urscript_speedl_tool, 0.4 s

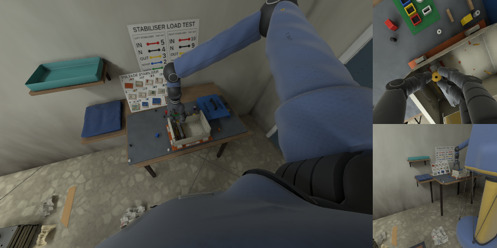R -64 679 542, 0 100 -1, 96 0 -27, 11, tips 0 -17 176, 15 16 177, -15 16 178. Base. Head -17 53. Camera 1579, 0 80 60, 100 0 0

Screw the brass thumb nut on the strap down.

speedl(in_tool([0.005, 0.002, 0.001, -0.01, 0.00, 1.80]), a=5)
rq_move(255)
set_thumb([0.000, 0.000, 0.000])
set_index([0.000, 0.000, 0.000])
set_middle([0.000, 0.000, 0.000])
set_base([0.000, 0.000, 0.000])
set_head([0.00, 0.00])
